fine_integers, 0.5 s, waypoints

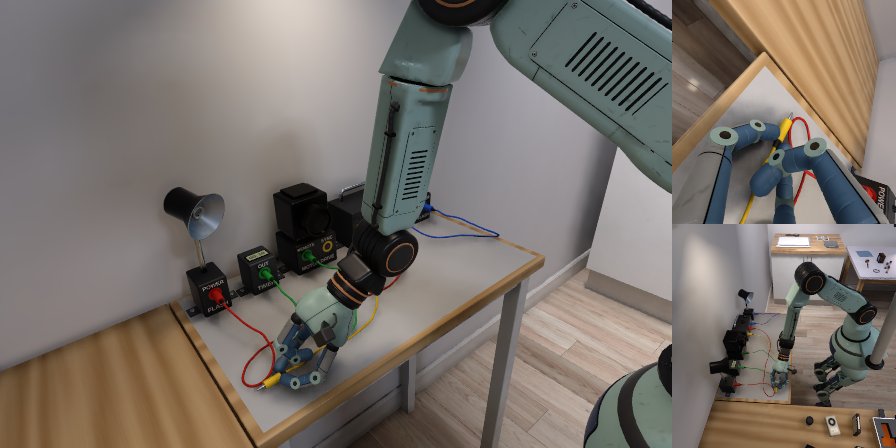R 393 315 20, 17 71 -69, 93 12 36, 21, tips 0 -14 140, -18 -10 95, -18 12 146. Base. Camera -32 488 494, 73 -51 -46, -60 -80 -6
39340,31491,1978,-15867,-20954,-10395,2143,0,-1367,14025,-1798,-1009,9518,-1849,1167,14616,0,0,0

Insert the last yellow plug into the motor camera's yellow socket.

39369,32391,1958,-15869,-20947,-10395,2510,0,-1372,14025,-1769,-982,9541,-2592,1104,14909,5,7,1
